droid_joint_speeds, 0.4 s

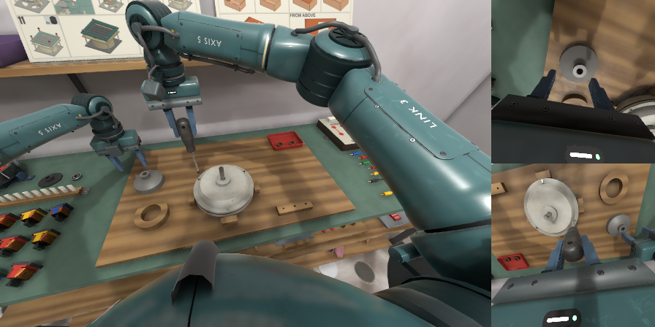R joints 106 -1 -89 62 -77 97 61, 498 56 281, 1 0 -100, -6 100 0, 32. L joints 87 37 -92 66 -91 86 -146, 583 274 120, 1 0 -100, 9 -100 0, 64. Torso joints 386. Base. Camera 109 -18 517, 70 -16 -70, -22 -98 0

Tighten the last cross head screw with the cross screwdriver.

[-0.06, 0.26, 0.15, 0.53, -0.06, 0.06, -1.84, 0.80, 0.00, 0.00, 0.00, 0.00, 0.00, 0.00, 0.00, 0.42, 0.000, 0.000, 0.000, 0.000]
